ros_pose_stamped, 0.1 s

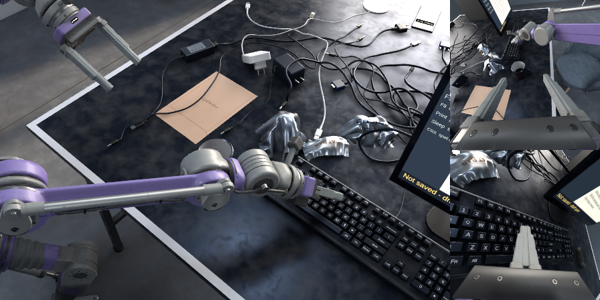R 805 2 55, 79 14 -60, 54 -63 56, 0. L 360 182 286, 67 -42 -61, -56 -83 -4, 80. Camera 529 -528 858, 4 65 -76, 100 -7 -1
right_pose: {position: {x: 0.8049, y: 0.0021, z: 0.0554}, orientation: {x: 0.796, y: 0.410, z: 0.425, w: 0.134}}
right_gripper: {position: 0.0000}
left_pose: {position: {x: 0.3596, y: 0.1818, z: 0.2858}, orientation: {x: 0.854, y: -0.270, z: 0.430, w: 0.113}}
left_gripper: {position: 0.0800}

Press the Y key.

right_pose: {position: {x: 0.8251, y: -0.0183, z: 0.0645}, orientation: {x: 0.795, y: 0.411, z: 0.425, w: 0.137}}
right_gripper: {position: 0.0014}
left_pose: {position: {x: 0.3595, y: 0.1817, z: 0.2859}, orientation: {x: 0.854, y: -0.270, z: 0.430, w: 0.113}}
